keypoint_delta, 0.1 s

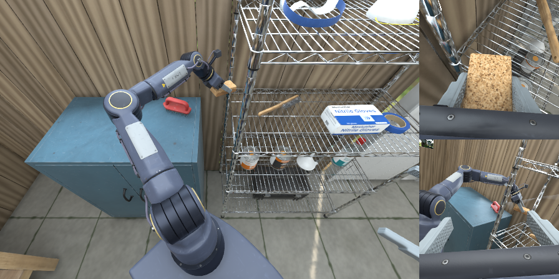R 316 282 94, -74 7 67, 62 -33 72, 110. L 74 489 715, 64 70 31, 45 -1 -90, 61. Camera 647, 0 78 62, 100 0 0

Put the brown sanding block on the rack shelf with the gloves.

R500500500500500500499500500 L548504501497499503511498488
